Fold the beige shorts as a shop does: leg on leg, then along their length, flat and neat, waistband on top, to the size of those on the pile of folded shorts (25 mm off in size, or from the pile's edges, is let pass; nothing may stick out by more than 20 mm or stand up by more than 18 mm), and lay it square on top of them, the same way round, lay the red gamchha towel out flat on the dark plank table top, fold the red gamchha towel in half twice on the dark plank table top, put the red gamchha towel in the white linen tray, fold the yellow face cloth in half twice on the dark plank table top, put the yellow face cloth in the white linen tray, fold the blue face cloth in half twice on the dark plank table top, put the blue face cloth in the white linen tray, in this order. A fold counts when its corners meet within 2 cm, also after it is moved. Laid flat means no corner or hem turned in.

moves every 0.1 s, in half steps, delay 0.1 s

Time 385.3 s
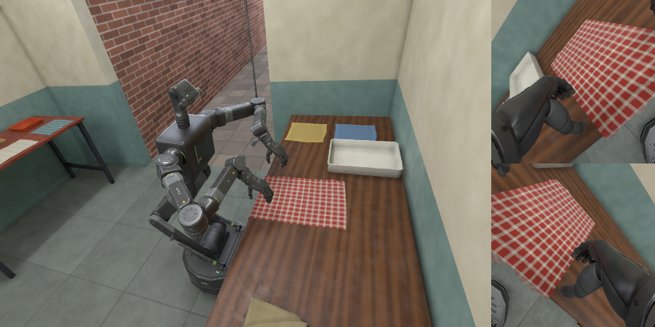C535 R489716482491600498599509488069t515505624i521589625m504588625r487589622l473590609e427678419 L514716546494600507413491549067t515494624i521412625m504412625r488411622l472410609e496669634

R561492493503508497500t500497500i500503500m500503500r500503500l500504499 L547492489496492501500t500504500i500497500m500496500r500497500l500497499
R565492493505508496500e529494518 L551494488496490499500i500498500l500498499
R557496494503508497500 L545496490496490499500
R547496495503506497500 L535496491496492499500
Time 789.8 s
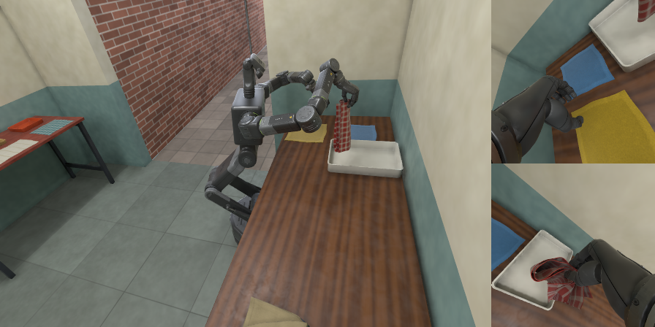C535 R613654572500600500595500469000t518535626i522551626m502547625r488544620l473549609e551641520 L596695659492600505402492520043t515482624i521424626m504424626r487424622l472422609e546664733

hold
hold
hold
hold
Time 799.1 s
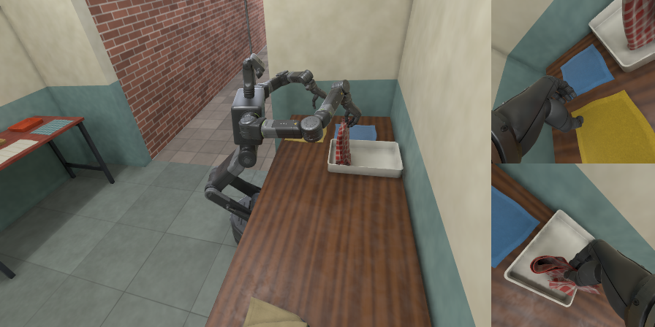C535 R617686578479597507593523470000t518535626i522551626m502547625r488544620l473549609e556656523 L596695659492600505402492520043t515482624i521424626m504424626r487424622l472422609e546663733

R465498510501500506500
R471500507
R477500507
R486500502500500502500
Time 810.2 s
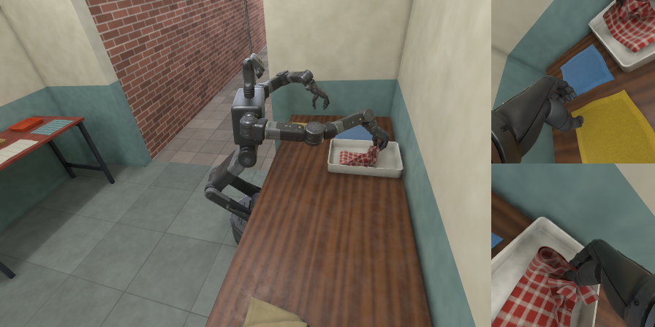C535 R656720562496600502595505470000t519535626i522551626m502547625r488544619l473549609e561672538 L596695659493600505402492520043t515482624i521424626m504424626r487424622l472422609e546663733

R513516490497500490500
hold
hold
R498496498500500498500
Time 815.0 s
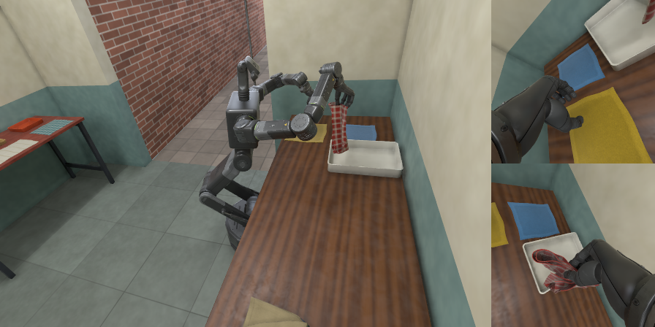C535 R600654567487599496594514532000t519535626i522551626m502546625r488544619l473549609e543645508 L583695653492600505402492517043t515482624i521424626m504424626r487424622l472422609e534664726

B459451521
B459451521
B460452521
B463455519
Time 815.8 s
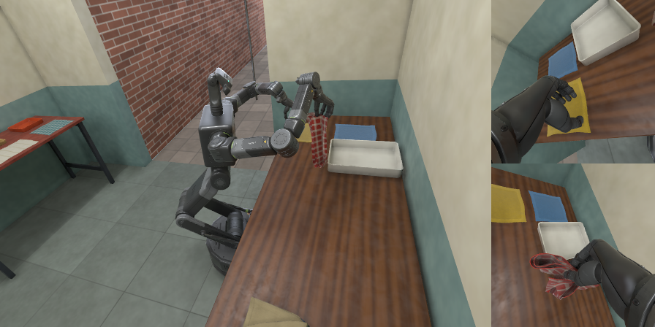C535 R570654544488599495590513543000t519535626i522551626m502546625r488544619l473549609e521645482 L545694629492600504400492506043t515482624i521424626m504424626r487424622l472422609e487664696

R504500506498500500500
hold
hold
hold
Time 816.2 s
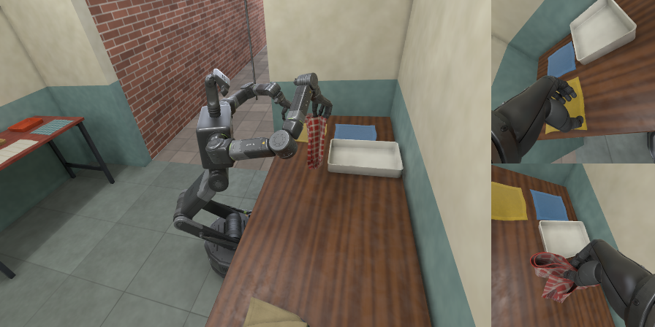C535 R569654544488599494589514543000t519535626i522551626m502546625r488544619l473549609e519644479 L543695628492600504400492505043t515482624i521424626m504424626r487424622l472422609e482664693

hold
hold
hold
hold
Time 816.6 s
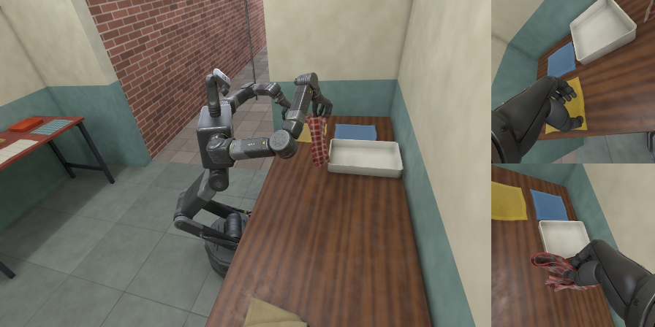C535 R569654544488599494589514543000t519535626i522551626m502546625r488544619l473549609e519644479 L543694628492600504400492505043t515482624i521424626m504424626r487424622l472422609e483664693

hold
hold
hold
hold
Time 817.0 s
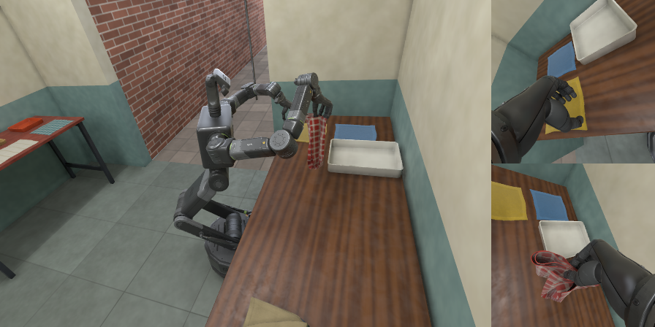C535 R569654544488599494589514543000t519535626i522551626m502546625r488544619l473549609e519644479 L543695628492600504400492505043t515482624i521424626m504424626r487424622l472422609e483664693

hold
hold
hold
hold
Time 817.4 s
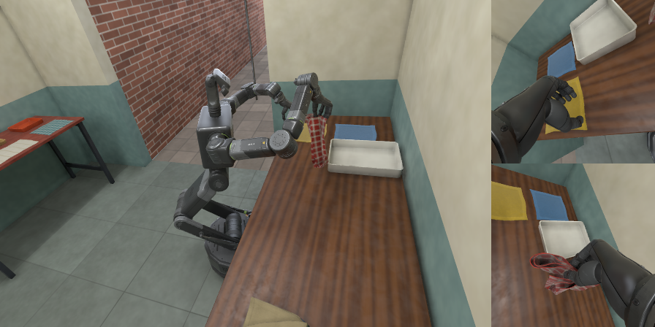C535 R569654544488599494589514543000t519535626i522551626m502546625r488544619l473549609e519644479 L543695628492600504400492505043t515482624i521424626m504424626r487424622l472422609e483664693

hold
hold
hold
hold
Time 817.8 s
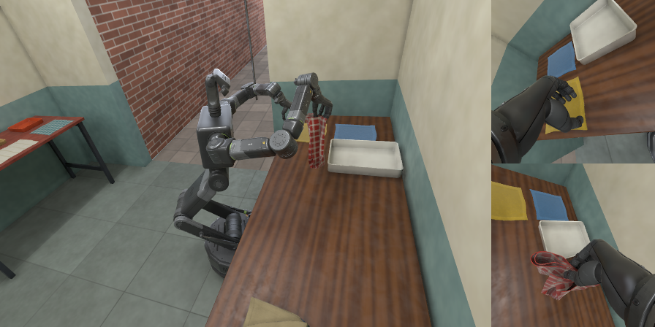C535 R569654544488599494589514543000t519535626i522551626m502546625r488544619l473549609e519644479 L543695628492600504400492505043t515482624i521424626m504424626r487424622l472422609e483664693

hold
hold
hold
hold
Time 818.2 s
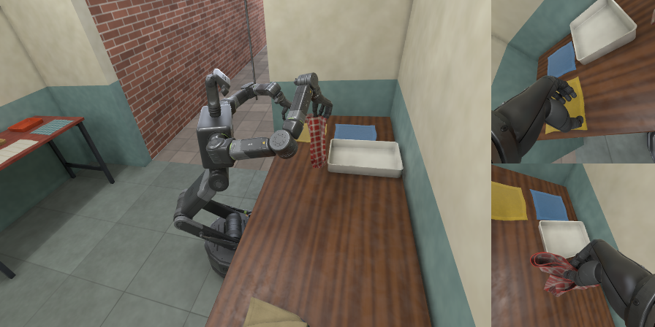C535 R569654544488599494589514543000t519535626i522551626m502546625r488544619l473549609e519644479 L543695628492600504400492505043t515482624i521424626m504424626r487424622l472422609e483664693

hold
hold
hold
hold
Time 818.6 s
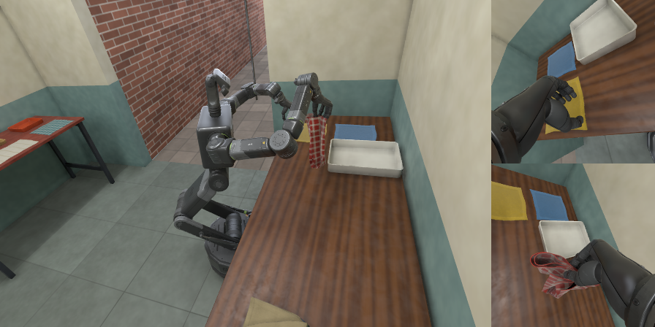C535 R569654544488599494589514543000t519535626i522551626m502546625r488544619l473549609e519644479 L543695628492600504400492505043t515482624i521424626m504424626r487424622l472422609e483664693

hold
hold
hold
hold
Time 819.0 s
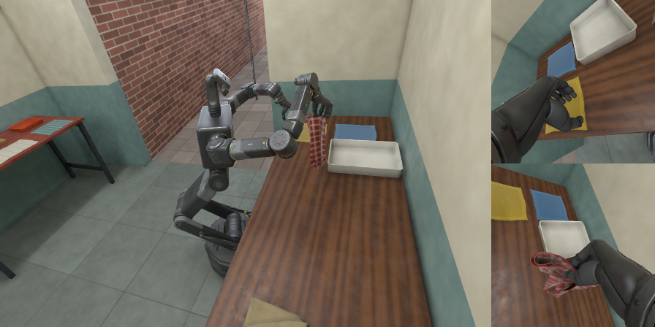C535 R569654544488599494589514543000t519535626i522551626m502546625r488544619l473549609e519644479 L543695628492600504400492505043t515482624i521424626m504424626r487424622l472422609e483664693

hold
hold
hold
hold
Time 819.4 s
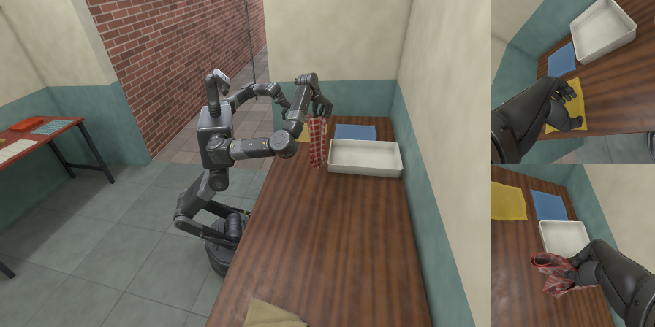C535 R569654544488599494589514543000t519535626i522551626m502546625r488544619l473549609e519644479 L543695628492600504400492505043t515482624i521424626m504424626r487424622l472422609e483664693

hold
hold
hold
hold
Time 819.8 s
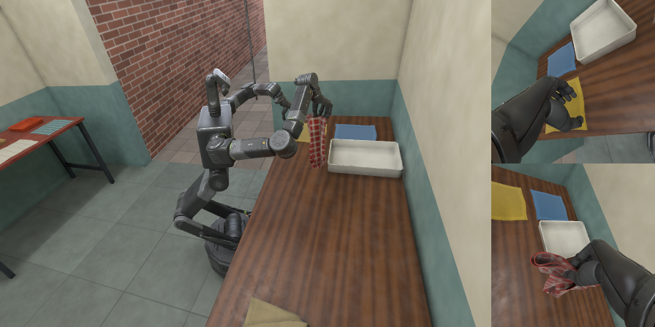C535 R569654544488599494589514543000t519535626i522551626m502546625r488544619l473549609e519644479 L543695628492600504400492505043t515482624i521424626m504424626r487424622l472422609e483664693

hold
R497498486500496500500
R497500472500492500500
R498502452500486498500
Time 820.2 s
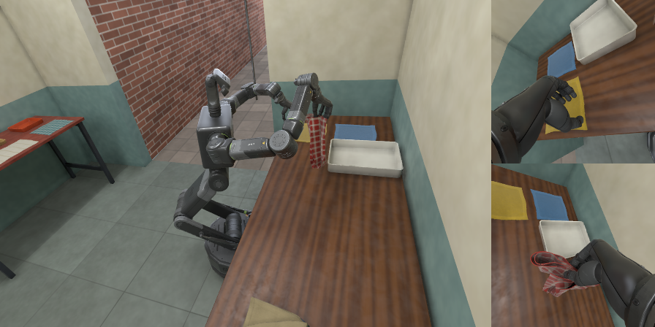C535 R569654542488599494589514544000t519535626i522551626m502546625r488544619l473549609e519645478 L543695628492600504400492505043t515482624i521424626m504424626r487424622l472422609e483664693

R496504440502482498500
R494506434502480498500
R494506434502480500500
R494506436500478500500
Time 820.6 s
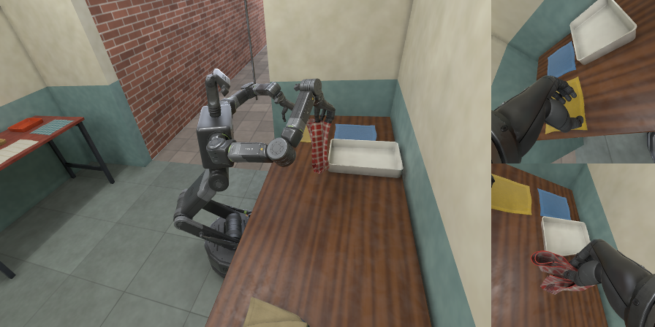C535 R568655531490599493583512555000t519535626i522551626m502546625r488544619l473549609e516648471 L543695628492600504400492505043t515482624i521424626m504424626r487424622l472422609e483664693

R494506438500478500500
R494506436500480498500
R494506436500480498500
R494508438500480500500
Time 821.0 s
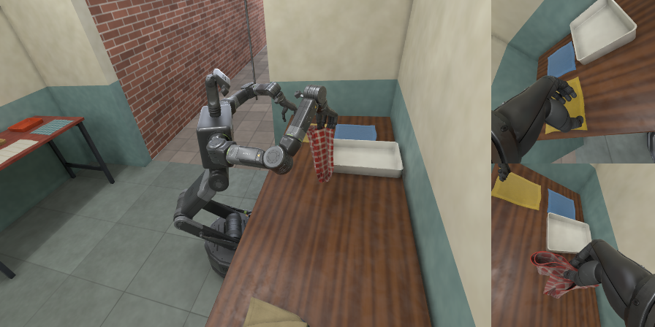C535 R568657519491599492574512566000t519535626i522551626m502546625r488544619l473549609e511652463 L543695628492600504400492505043t515482624i521424626m504424626r487424622l472422609e483664693

R492508438502478500500
R492510438502478500500e475510469
R492508438500478500500
R490508440500478500500
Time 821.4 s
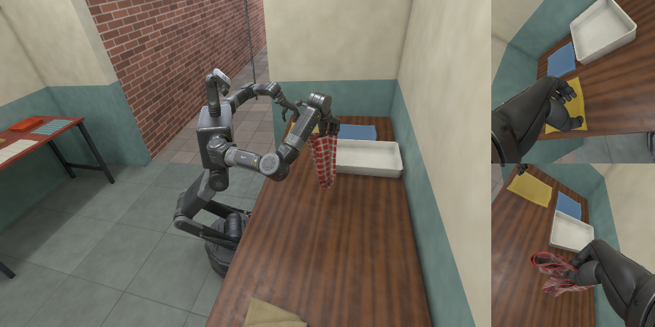C535 R567659506493599492564511576000t519535626i522551626m502546625r488544619l473549609e507655457 L543695628492600504400492505043t515482624i521424626m504424626r487424622l472422609e483664693

R490508442500478500500
R492508440500478500500
R490510440500478500500
R490510442502478498500
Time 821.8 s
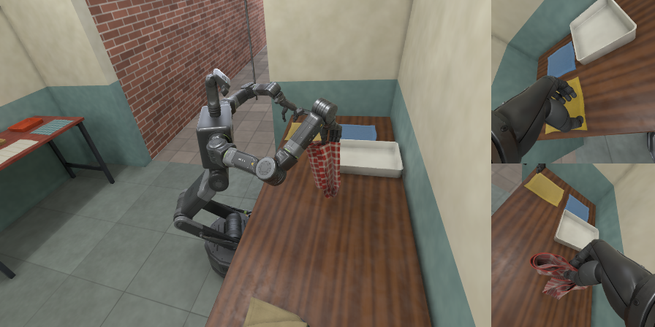C535 R566661494494599491551511585000t519535626i522551626m502546625r488544619l473549609e503657453 L543695628492600504400492505043t515482624i521424626m504424626r487424622l472422609e483664693

R488510442502478500500
R490512442500478500500
R490512444500476500500
R490512444500476500500
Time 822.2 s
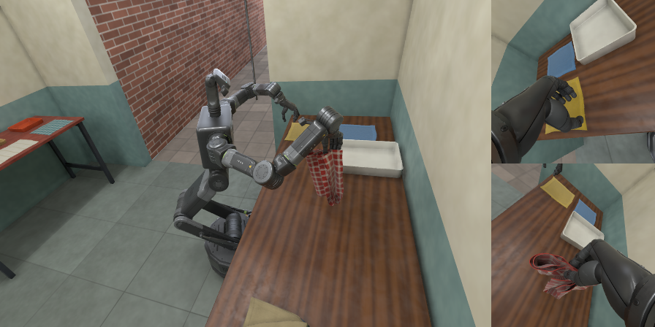C535 R564664483496600491538510592000t519535626i522551626m502546625r488544619l473549609e500658450 L543695628492600504400492505043t515482624i521424626m504424626r487424622l472422609e483664693

R488512442500476500500
R488514444500478500500e486492489
R488514446500478500500e484486489
R488512444500478500500e490486494
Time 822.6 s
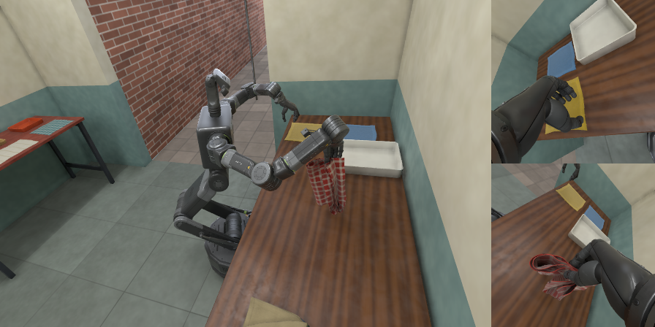C535 R563667471497600491522509597000t519535626i522551626m502546625r488544619l473549609e498659448 L543695628492600504400492505043t515482624i521424626m504424626r487424622l472422609e483664693

R488514446500476500500e494490498
R488516446500476500500e494486498
R488516446500476500500e492478498
R486516439498474498500e490466496
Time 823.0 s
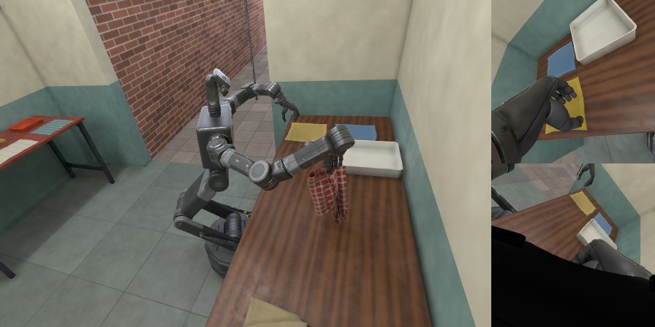C535 R561671460499600492506508599000t519535626i522551626m502546625r488544619l473549609e497656447 L543695628492600504400492505043t515482624i521424626m504424626r487424622l472422609e483664693

R484518437498474500500e488456500 Le500498500
R484520439500474500500e494452504 Le500498502
R486518449500476500500e500456512
R491518470498482500500e504476508
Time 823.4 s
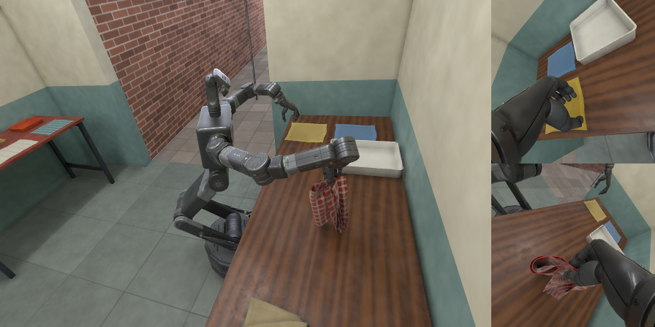C535 R558675448501600492489508599000t519535626i522551626m502546625r488544619l473549609e495648447 L543695627492600504400492505043t515482624i521424626m504424626r487424622l472422609e483663693

R496518496496488500500e498494500 Le502504500
R501520532492492498500
R504522556488494498500
R507516570488494498500
